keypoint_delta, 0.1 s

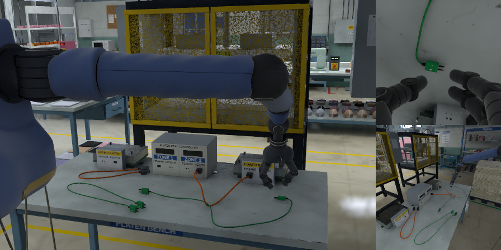R 334 618 1507, 8 95 30, -99 4 12, 35, tips 0 -30 176, 15 28 178, -15 28 178. Base. Camera 700, -1 24 97, 100 3 0

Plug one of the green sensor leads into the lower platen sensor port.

R518502505477504506477501477t500499500i500500500m500500501 B500500500
